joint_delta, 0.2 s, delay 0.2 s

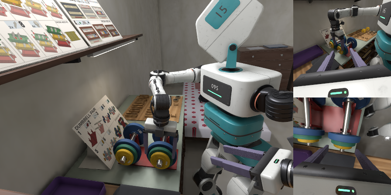R joints 96 -1 -92 77 91 -92 17, 464 59 155, 9 -6 -99, -86 49 -11, 112. L joints 78 116 -85 123 -15 60 -89, 325 285 285, 36 -88 -30, -93 -38 0, 64. Torso joints 353. Base. Camera 638 640 695, -22 -89 -40, -96 28 -10

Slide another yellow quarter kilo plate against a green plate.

R549627541638546448515500 L500500500500500500501500 B500500500
